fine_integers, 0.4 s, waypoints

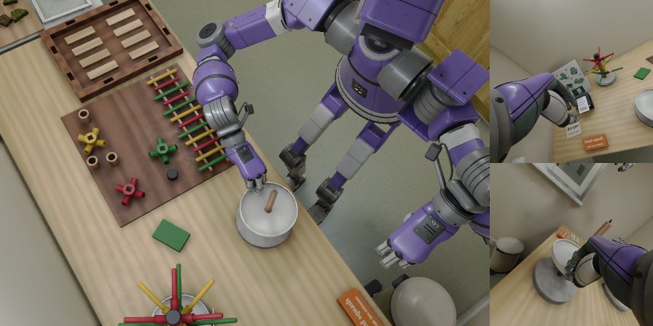R 438 -8 117, 8 30 -95, 15 94 31, 0, tips 16 41 123, 23 54 125, 5 52 124, -10 43 56. L 451 318 449, 0 0 -100, -100 0 0, 14, tips 15 -32 124, 23 -61 125, 6 -61 125, -10 -40 66. Base. Camera 817 237 1266, -32 -25 -92, -72 69 6
43780,-778,11706,2512,30343,4767,0,1574,4086,12294,2311,5381,12543,550,5184,12428,-985,4307,5572,45092,31816,44898,22206,-22203,34,1368,1477,-3238,12443,2329,-6116,12520,588,-6098,12492,-988,-4011,6607,0,0,0

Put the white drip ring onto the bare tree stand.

43780,-778,5106,2468,30342,4793,0,1743,6591,11091,1973,3731,11793,506,3937,11680,-982,4218,5567,45006,31778,44841,22218,-22217,6,1386,1468,-3224,12413,2329,-6134,12525,587,-6115,12500,-987,-4008,6644,-38,-21,-5
